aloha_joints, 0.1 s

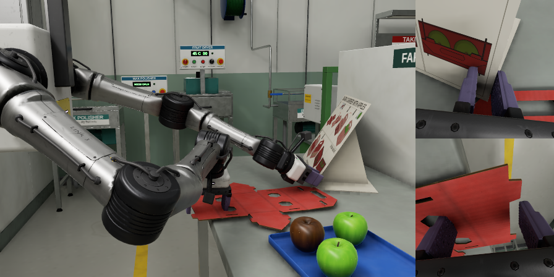R joints 53 34 -69 108 70 -83 -26, 454 -87 870, -6 28 -96, -100 -3 5, 86. L joints 74 -2 -106 35 23 -39 -102, 805 35 890, 87 7 -48, -3 -98 -18, 22. Torso joints 342. Base. Camera 336 -967 1209, 14 97 -18, 99 -14 -2
[1.297, -0.042, -1.852, 0.608, 0.400, -0.688, -1.787, 0.24, 0.917, 0.602, -1.201, 1.884, 1.229, -1.454, -0.448, 0.91, 0.342, 0.000, 0.000, 0.000]

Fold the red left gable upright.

[1.288, -0.055, -1.852, 0.531, 0.410, -0.643, -1.812, 0.22, 0.907, 0.613, -1.205, 1.899, 1.249, -1.480, -0.403, 0.86, 0.342, 0.000, 0.000, 0.000]
